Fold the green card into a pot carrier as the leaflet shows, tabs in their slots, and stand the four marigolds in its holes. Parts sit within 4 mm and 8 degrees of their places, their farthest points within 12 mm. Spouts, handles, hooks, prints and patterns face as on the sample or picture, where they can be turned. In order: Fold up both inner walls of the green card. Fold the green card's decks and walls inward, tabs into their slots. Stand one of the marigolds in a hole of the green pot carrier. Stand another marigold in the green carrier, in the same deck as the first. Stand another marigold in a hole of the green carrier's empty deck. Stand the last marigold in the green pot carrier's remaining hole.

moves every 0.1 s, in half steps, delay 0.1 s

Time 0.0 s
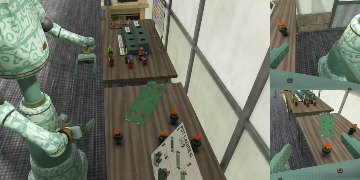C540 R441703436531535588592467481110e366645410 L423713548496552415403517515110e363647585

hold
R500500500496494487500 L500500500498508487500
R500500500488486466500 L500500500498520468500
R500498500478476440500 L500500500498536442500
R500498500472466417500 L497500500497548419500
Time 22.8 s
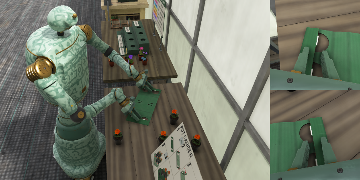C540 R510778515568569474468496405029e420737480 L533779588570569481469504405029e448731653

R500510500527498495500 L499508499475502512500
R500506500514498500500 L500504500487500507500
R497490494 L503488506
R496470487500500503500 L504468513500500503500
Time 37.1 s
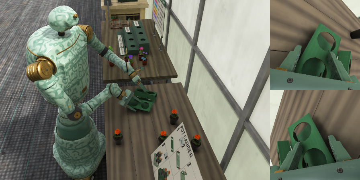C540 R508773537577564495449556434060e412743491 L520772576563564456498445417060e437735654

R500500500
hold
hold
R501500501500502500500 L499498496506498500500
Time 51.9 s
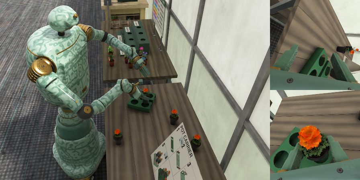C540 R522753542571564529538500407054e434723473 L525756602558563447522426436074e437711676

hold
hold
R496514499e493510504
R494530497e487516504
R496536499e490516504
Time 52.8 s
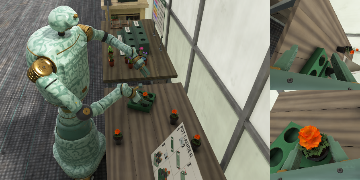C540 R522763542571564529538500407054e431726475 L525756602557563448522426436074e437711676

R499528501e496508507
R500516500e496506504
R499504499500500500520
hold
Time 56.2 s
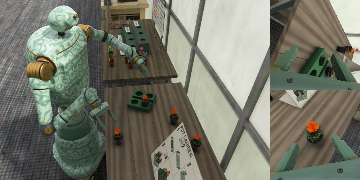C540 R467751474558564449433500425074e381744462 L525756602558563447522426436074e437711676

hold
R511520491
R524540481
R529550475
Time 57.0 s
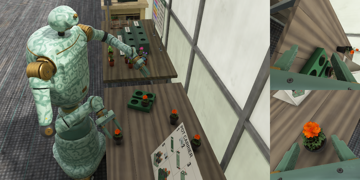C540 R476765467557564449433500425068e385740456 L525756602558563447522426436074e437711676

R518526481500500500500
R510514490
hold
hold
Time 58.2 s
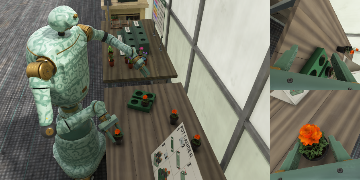C540 R479769465557564449433500425056e386739454 L525756602558563447522426436074e437711676

R499498499500500500497
hold
R499500501500500500497
hold
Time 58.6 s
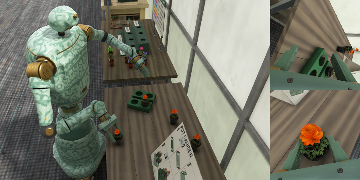C540 R479769465557564449433500425054e386739454 L525756602558563447522426436074e437711676

hold
hold
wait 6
R500474503500490500500
R503448506500480500500
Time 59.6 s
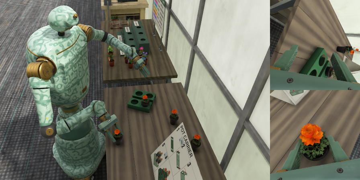C540 R479767465558564450435500424054e386739453 L525756602557563447522426436074e437711676

R507432515500472500500
R512432531501466501500
R519444552500464500500
R524464570501464499500
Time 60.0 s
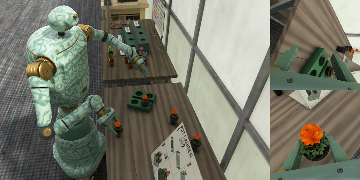C540 R481754472568564465455500411054e388734447 L525756602558563447521426436074e437711676

R527484587501464499500
R530496599500464500500
R533502604500462500500
R531502606500462500500
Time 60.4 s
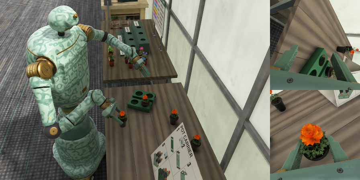C540 R488752492575564484480499402054e396735451 L525756602558563448522426436074e437711676

R530502607503462500500
R530502607503464500500
R530502607501464499500
R530502607500462500500
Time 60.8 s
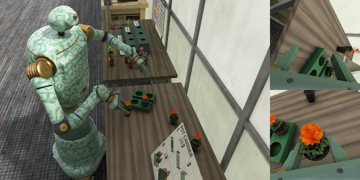C540 R494752514577564504506500400054e407735457 L525756602558563448522427436074e437711676

R529504606500462500500
R527504604503462500500
R526502603503464500500e549490539
R524500596501466501500
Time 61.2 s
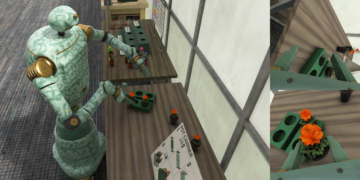C540 R500753536572564525533500405054e419732465 L525756602558563448522427436074e437711676

R518500576500474500500
R512500551501482499500
R506500525
R502498507
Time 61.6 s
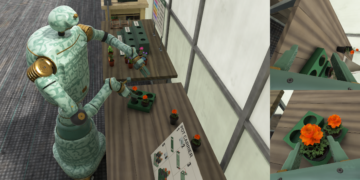C540 R503754548568564535546500411054e425730470 L525756602558563448522426436074e437711676

R500498500500498500500
hold
R500500500500500500500
R500502500
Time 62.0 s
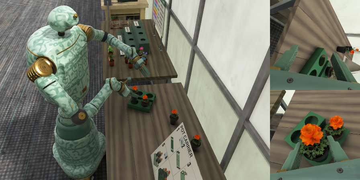C540 R503753548568564535546500411054e425730470 L525756602557563447522426436074e437711676

R499516501
R500530500
R500536500
R499534501
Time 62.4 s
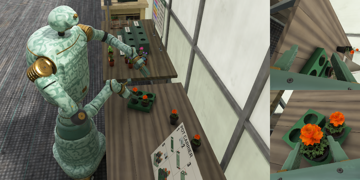C540 R504760549568564535546500411054e424731470 L525756602558563448522426436074e437711676

R499534501
R499534501
R497532500
R497526500
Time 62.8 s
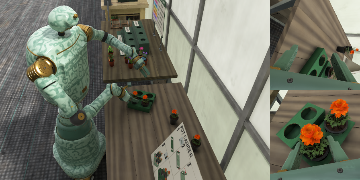C540 R503766549568564535546500411054e422733471 L525756602558563448522426436074e437711676

R499516499
R500504500500500500520
hold
hold
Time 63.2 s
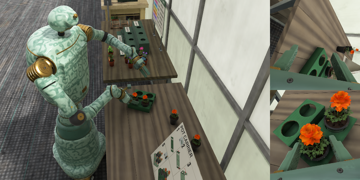C540 R503768549568564535546500411074e422733472 L525756602557563447522426436074e437711676

hold
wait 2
R483478492 L498498493511506494500
R466458481e481502473 L498496487522510488500
R456446468 L497494483528512485500
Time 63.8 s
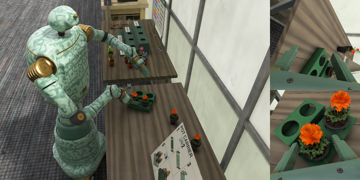C540 R501765548568564535546500411074e420733469 L525756601558564449518429431074e438712675

R454446456 L498494484529512484500
R462462430 L500494483529512484500
R473480407 L500494483529512484500
R483494391 L498492482529512484500
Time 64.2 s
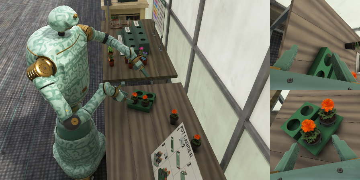C540 R493756536568564535546500411074e413730455 L524755598561567458503444417074e440715672

R488498388e446460417 L498494482529514484500e510520481
R488502388 L500494483528514485500
R487502393 L500494483528512485500
R488500394 L500492483529512484500
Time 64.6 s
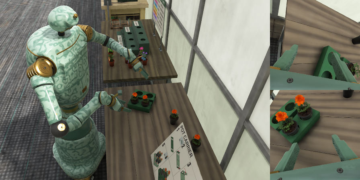C540 R490756513568564535546500411074e402720438 L524754594565568466489464407074e443719668

R490502401 L500494483529512484500
R492502422 L498494484529512484500
R493500446 L497492483529512484500
R497500472 L498494484525512488500
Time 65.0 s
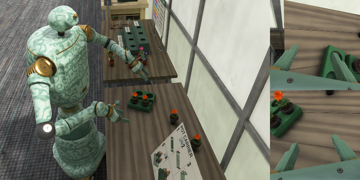C540 R488756494568564535546500411074e394711429 L524753591571566474478487403074e445722664

L500496489520510491500
L500498494511506494500
hold
R499498501
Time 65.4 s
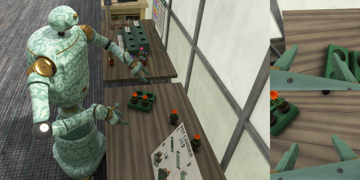C540 R488756492568564535546500411074e393710429 L524752589573564478471500404074e447723663

hold
B501499500
B504492496
B511480490
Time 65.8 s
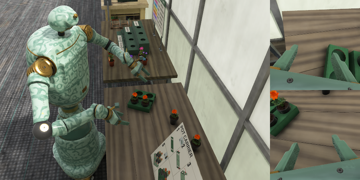C540 R488756491568564535546499411074e393710427 L525752588573564478471500404074e447723661

L500498494 B517468485
B520462482
B519463482
B515471486
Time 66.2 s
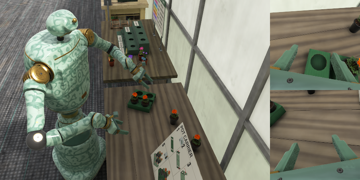C540 R487757468570564532541500409074e389710411 L529752563572565474466500406074e455723642

B509485492
B504495497
B505497498
B511494496
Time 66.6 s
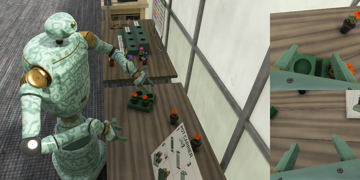C540 R487756463570564530540500408074e389710406 L530752557572564473465500406074e458723635

B517490493
B521486490
B524484489
B527483488
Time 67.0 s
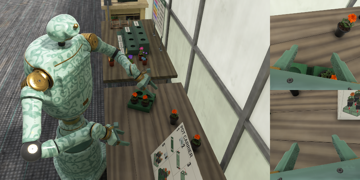C540 R492756450571564528537500407074e391710398 L537752543571564471462500407074e466723625

B528482488
B529481487
B528482488
B527483488
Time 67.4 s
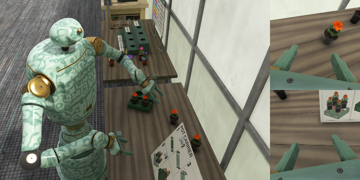C540 R496756436572564526534500406074e394710386 L545752527570564469459500409074e478723611

B524484489
B521487491
B516490493
B511493495
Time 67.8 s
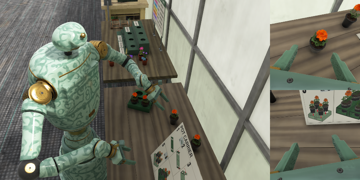C540 R500756424573564524532500405074e396710377 L551752514569565467457500410074e486723599

B506496497
hold
hold
L501502501
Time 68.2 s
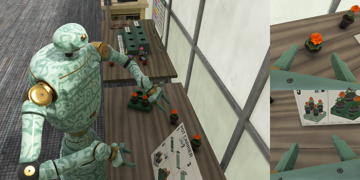C540 R500756422573564524531500405074e397710375 L552752512569564466456500410074e487723597

L513520496
L524540490
L532550487
L534552485500500500497
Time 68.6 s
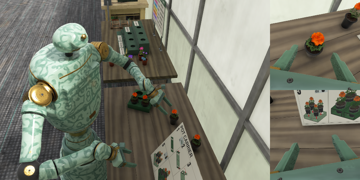C540 R500756422573564524531500405074e397710375 L556759510569564466456500410074e488725594

L532546487
L531538485500500500497
L528532485
L522526488
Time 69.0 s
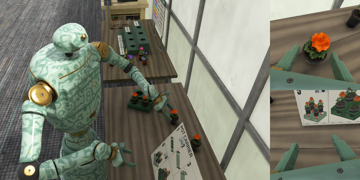C540 R500756422573564524531500405074e397710375 L563768507569564467456500410068e490728588

L511514494
hold
L500498500
L500498500500500500497
hold
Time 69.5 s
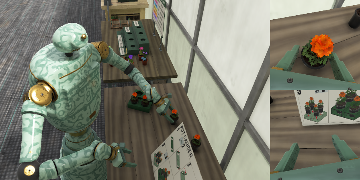C540 R500756422573564524531500405074e397710375 L565770506569564467456500410068e490729586

L499500499500500500497
hold
L499500501500500500497
hold
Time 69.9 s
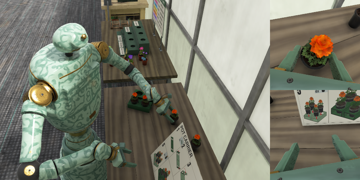C540 R500756422573564524531500405074e397710375 L565770506569564467456500410059e490729586

L499498501500500500497
hold
L500498500500500500497
hold
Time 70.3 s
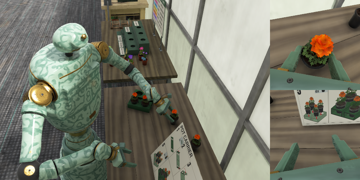C540 R500756422573564524531500405074e397710375 L565770506569565467456500410054e490729586

L500500500500500500497
hold
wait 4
L500472500
L497444503e507486513
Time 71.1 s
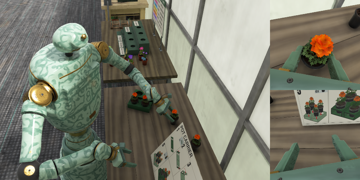C540 R500756422573564524531500405074e397710375 L565768506569565467456500410054e491728587

L489422520499500499500e505474532
L475422540e499460552
L461444563e486448575
L452472581e470436591
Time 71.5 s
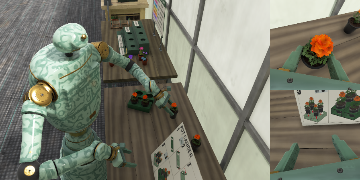C540 R500756422573564524531500405074e397710375 L560754514569564466456500410054e490721597

L444492590500502500500e461422595
L442500591501502499500e462404591
L442502594
L445502591500500497500e500340561
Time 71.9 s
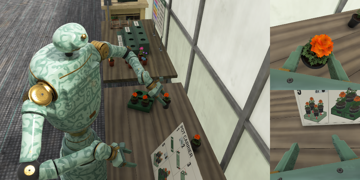C540 R500756423573564524531500405074e397710375 L549753531569564466456500410054e482700616

L443502579499502499500e543306519
L443506570500504500500e556316482
L443504576500504503500
L445504580
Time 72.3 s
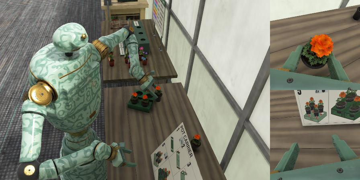C540 R500756422573564524531500405074e397710375 L538754548569564466455500411054e491665616

L454502570
L465504550500500500500
L482502527
hold
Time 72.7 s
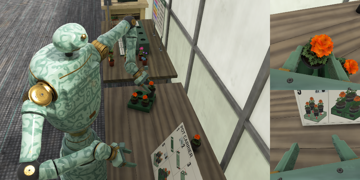C540 R500756422573564524531500405074e397710375 L529754561568564465455500411054e490656615

hold
hold
L500500503e490506507
Le479512516
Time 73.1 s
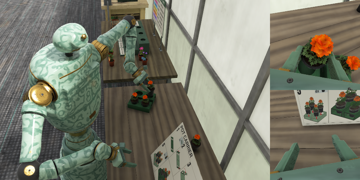C540 R500756422573564524531500405074e397710375 L529754561568564466455500411054e490656615

Le475512520
L499498499e473516519
Le475514517
Le476514516
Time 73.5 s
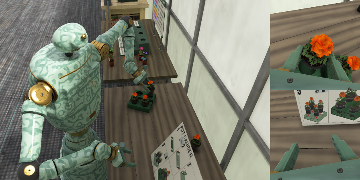C540 R500756422573564524531500405074e397710375 L529754561569564466455500410054e484659619

Le478512515
L500498500501502499500e479512513
Le480512512
Le480512512
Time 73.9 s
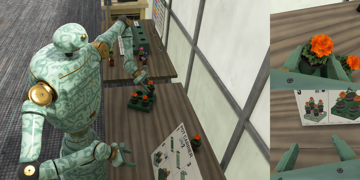C540 R500756422573564524531500405074e397710375 L529754561569564465455500411054e480662622

Le480512512
Le480510512
Le483510509
hold
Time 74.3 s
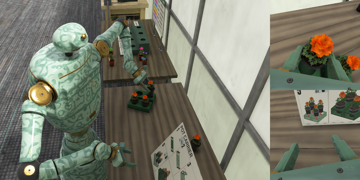C540 R500756423573564524531500405074e397710375 L529755561569564465455500411054e476664624

L501498501
hold
hold
L490512510
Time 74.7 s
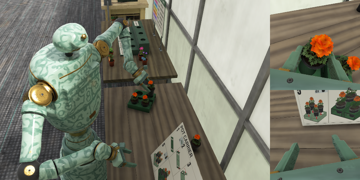C540 R500756422573564524531500405074e397710375 L529754562569564465455500411054e476665624

L485526519
L488534516
L494536509
L499536501
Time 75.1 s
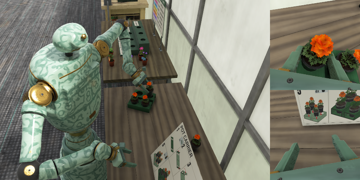C540 R500756422573564524531500405074e397710375 L527761564569564465455500411054e477668624

L497536500
L499534499
L499530499
L499518499
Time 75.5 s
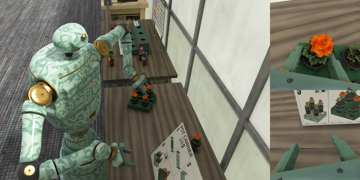C540 R500756422573564524531500405074e397710375 L527768564569564465455500411054e481674622

L499506501500500500520
hold
hold
hold
